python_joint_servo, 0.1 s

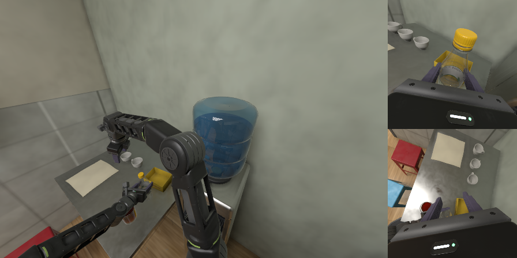R joints -17 17 -20 81 -18 56 150, 634 -303 370, 43 -6 -90, 45 -85 28, 61. L joints -14 72 30 87 3 -14 124, 552 -348 146, 41 -79 -45, -89 -46 0, 63. Torso joints 518. Camera 23 -77 832, 48 -72 -50, -84 -55 0
right.servo_j([-0.297, 0.304, -0.357, 1.416, -0.322, 0.981, 2.618])
right.gripper.move(0.061)
left.servo_j([-0.253, 1.257, 0.527, 1.513, 0.047, -0.251, 2.160])
left.gripper.move(0.063)
torso.move(0.518)

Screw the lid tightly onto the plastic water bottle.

right.servo_j([-0.319, 0.308, -0.357, 1.392, -0.350, 0.928, 2.645])
left.servo_j([-0.372, 1.182, 0.458, 1.467, 0.179, -0.202, 2.175])
left.gripper.move(0.053)
